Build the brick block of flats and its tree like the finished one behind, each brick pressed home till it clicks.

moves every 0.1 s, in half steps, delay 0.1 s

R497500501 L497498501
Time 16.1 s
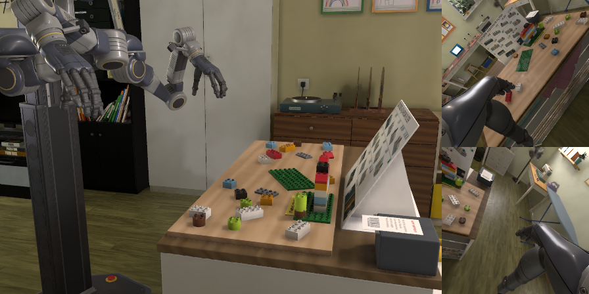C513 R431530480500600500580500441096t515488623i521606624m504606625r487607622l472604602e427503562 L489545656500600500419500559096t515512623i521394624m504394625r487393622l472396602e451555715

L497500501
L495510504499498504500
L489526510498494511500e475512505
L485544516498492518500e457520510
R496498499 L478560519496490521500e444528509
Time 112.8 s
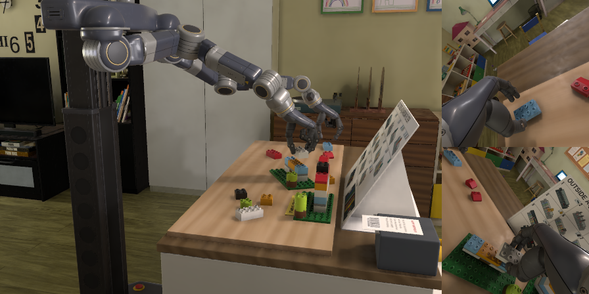C513 R565580583500600500598500520027t515525624i523566625m506566625r490542556l478542551e477498607 L610592684500600500400500509044t515482624i524424626m506424625r490460566l479462559e507537696

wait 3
R497498498 L497496498
hold
R497498498
hold
hold
R498514499499498504500
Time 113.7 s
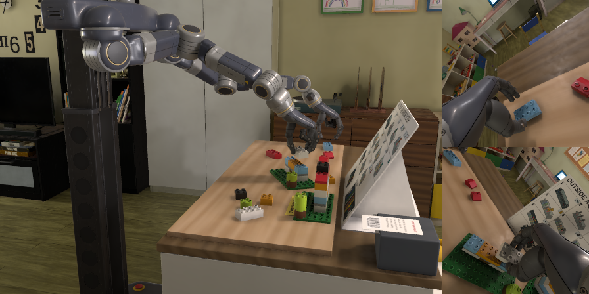C513 R565580582500600500598500520027t515525624i523566625m506566625r490542556l478542551e477497607 L610592684500600500400500509044t515482624i524424626m506424625r490460566l479462559e507537696

R499528502
R498530499501498503500 L497498498
R498524499
R497516498500500500500
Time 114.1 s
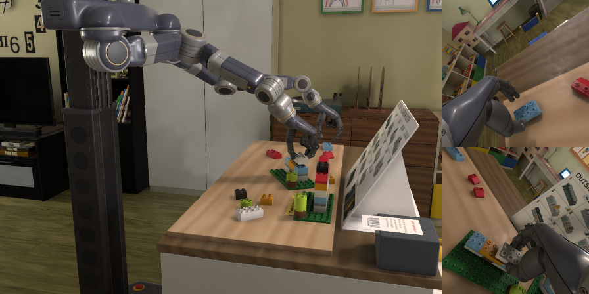C513 R565587583498600500598502521027t515525624i523566625m506566625r490542556l478542551e479501606 L610592684500600500400500509044t515482624i524424626m506424625r490460566l479462559e507537696

R496512499t500514497m500494499r500501499
hold
R497504498
hold
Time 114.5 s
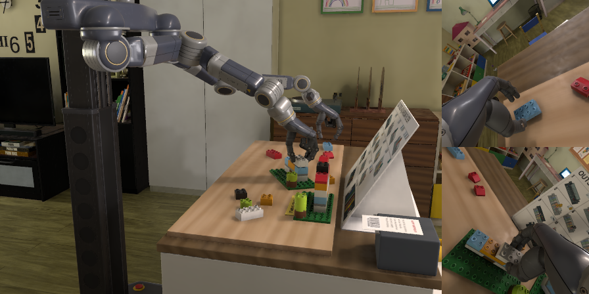C513 R565587583498600500598502521027t515525624i523566625m507566626r490543556l478542550e479502606 L610592684500600500400500509044t515482624i524424626m506424625r490460566l479462559e507537696

hold
R497510498t501519495i499492498m499492497r500500501l500500501e506504494
R497516498t502531489i498485496m499486494e506506494
R497522498t504541482i498480494m499481492e506510494
R497526498t504541481i498480493
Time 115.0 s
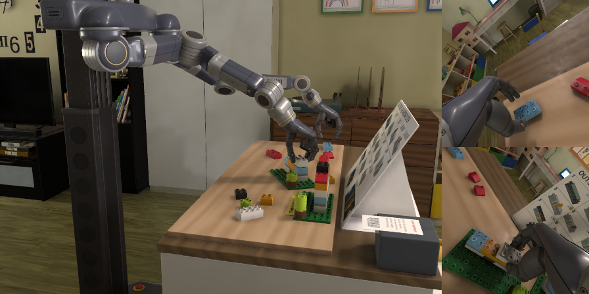C513 R565588583498600500598502521025t515525624i523566625m506565625r490543557l478542551e480502605 L610591684501600500400501509044t515482624i524424626m506424625r490460566l479462559e507537696

R497530498
R497532498t505541482m499481491
R497532498t505541482r499500499
hold
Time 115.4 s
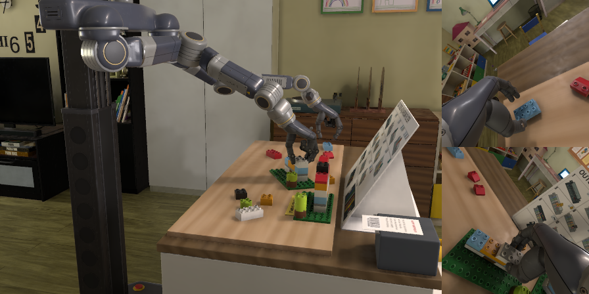C513 R565589583499600500598501520025t515524624i524564624m506564624r490543556l478542551e480503605 L609591684501600500400501509044t515482624i524424626m506424625r490460566l479462559e507537696

hold
R495516497t502523494i498491498m500491497
R495504497t500501500i500500501m500500501r501500500
R495502497t500498500i500501500m500501500
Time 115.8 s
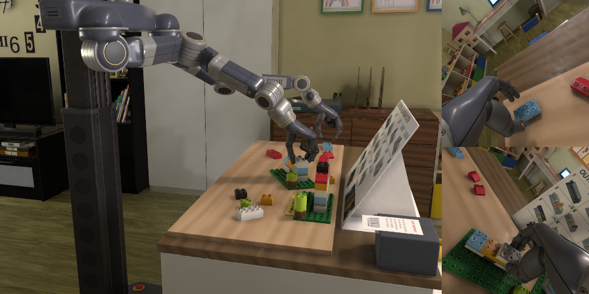C513 R565588583498600500598502521028t515522624i524565625m506565625r490543556l478542551e480503605 L610592684500600500400500509044t515482624i524424626m506424625r490460566l479462559e507537696

R494500498t500498500i500502500m500502500
R494492498t500498499i500504499m500503499
R495480497t500494500i500508500m500508500r500499502l500499501
R491468492500504500500t500495500i500509500m500509500r500497503l501498505
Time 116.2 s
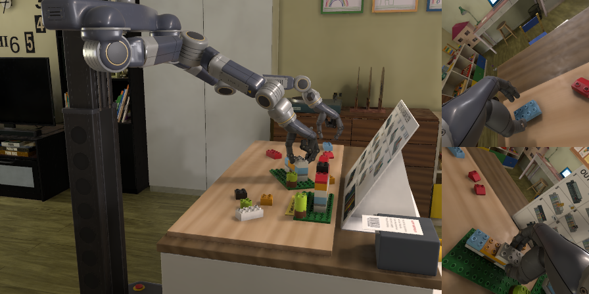C513 R565587583498600500598502521036t515519624i524570625m506569624r490543557l478542551e479502606 L610592684500600500400500509044t515482624i524424626m506424625r490460566l479462559e507537696

R488462482500508500500t500498501i500505501m500506501r500498506l500499503e492470505
R478468464500518500500r500499504l501498503
R466480447500528500500l501498503
R459494435498532499500t500501500r500500502
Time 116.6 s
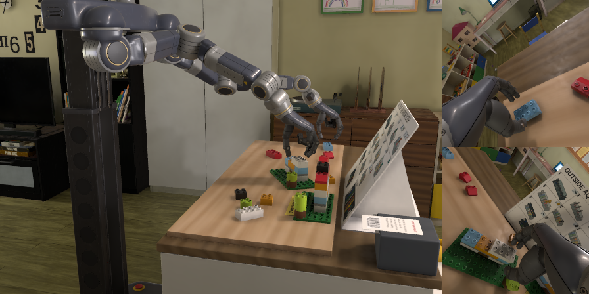C513 R561581575498600500600502508044t515517625i524575626m506576625r491540562l479539556e477497608 L610592684500600500400500509044t515482624i524424626m506424625r490460566l479462559e507537696

R456504428498536499500i500501500e495496504
R454510427500538500500r500500502l500500502e500498500
R454512427500538500500r499500502e500502500
R454512427498536499500e500506500
